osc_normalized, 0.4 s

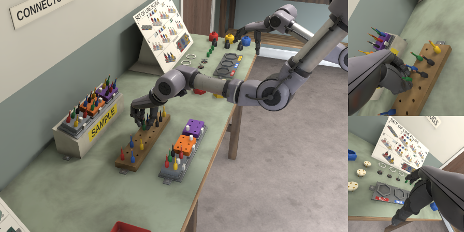R 514 -233 142, 23 0 -97, 97 -10 23, 96, tips 15 -12 123, 26 105 124, 5 106 125, -16 106 122, -40 102 103. L 602 387 43, 4 21 -98, -98 19 0, 16, tips 15 -31 124, 22 -62 125, 5 -62 125, -11 -40 66, -27 -38 59. Base. Camera -78 1185 786, 47 -68 -56, -82 -57 0

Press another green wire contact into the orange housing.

[0.000, 0.000, 0.000, 0.000, 0.000, 0.000, -1.00, 0.000, 0.000, 0.000, 0.000, 0.000, 0.000, 0.000, 0.000, 0.000, 0.000, 0.000, 0.000, 0.000, 0.000, 0.000, 0.000, 0.000, 0.000, 0.000, 0.000, 0.000, 0.94, 0.000, -0.040, -0.002, -0.008, 0.053, 0.001, 0.000, 0.044, 0.001, 0.000, 0.000, 0.000, 0.000, 0.000, 0.000, 0.000, 0.000, 0.000]
